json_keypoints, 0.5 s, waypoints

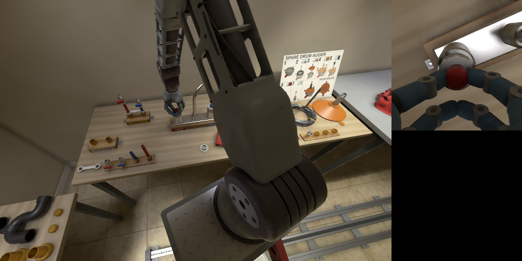R 741 -4 139, 0 0 -100, -63 -77 0, 16, tips 17 -15 146, 18 17 146, -18 5 142, -18 -5 142. Base. Head -28 54. Camera 199 156 721, 53 -27 -81, -46 -89 0
{"arm": {"points": [740.9, -3.4, 258.8, 752.2, 10.2, 138.7, 729.4, -17.6, 138.8], "thumb": [17.5, -15.5, 146.2], "index": [18.4, 16.5, 146.2], "middle": [-18.4, 5.0, 142.1], "ring": [-18.4, -4.8, 142.3]}, "base": [0.0, 0.0, 0.000], "head": [-0.481, 0.936]}

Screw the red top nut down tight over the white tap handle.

{"arm": {"points": [743.6, -1.9, 259.8, 751.4, 5.1, 139.8, 734.6, -8.8, 139.9], "thumb": [17.4, -9.0, 143.2], "index": [18.4, 6.1, 141.7], "middle": [-18.4, -2.0, 138.6], "ring": [-18.4, 2.2, 138.8]}, "base": [0.0, 0.1, 0.000], "head": [-0.483, 0.936]}
